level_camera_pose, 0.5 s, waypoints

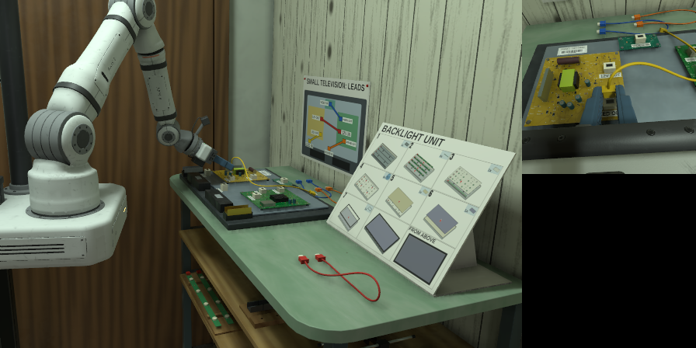R -96 345 1518, 80 52 31, 36 0 -93, 17. Base. Camera 426, 1 24 97, 100 -2 0
R476586629580552531536500407017 B500500500

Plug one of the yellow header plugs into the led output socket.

R476590630580552531537500407000
